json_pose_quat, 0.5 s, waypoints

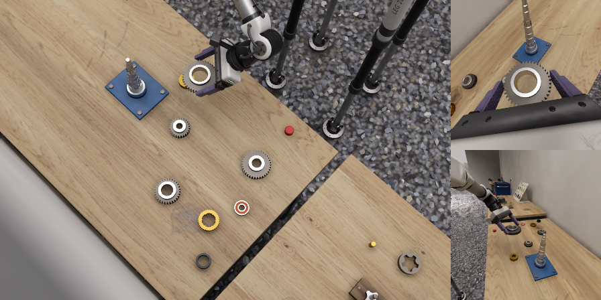R 662 -95 160, 52 -50 -69, -69 -72 0, 96. Base. Camera 1119 390 1528, -24 -20 -95, -69 72 2
{"arm": {"position": [0.662, -0.095, 0.160], "rotation": [0.147, 0.853, -0.344, 0.365], "gripper": 0.096}, "base": [0.000, 0.000, 0.000]}

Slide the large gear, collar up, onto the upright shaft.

{"arm": {"position": [0.758, -0.235, 0.246], "rotation": [0.116, 0.878, -0.267, 0.381], "gripper": 0.084}}
